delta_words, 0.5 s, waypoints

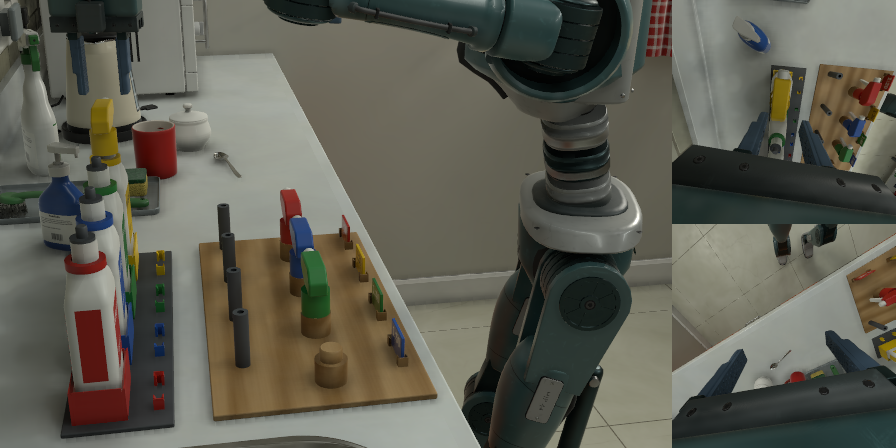R 6 251 1558, 0 100 0, -14 0 -99, 110. L -309 286 1175, 0 100 1, 100 0 3, 44. Base. Camera 569, 0 38 92, 100 0 0

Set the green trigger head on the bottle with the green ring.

R right 0 L right 131 down 33 near 80 ccw 4 B500500500
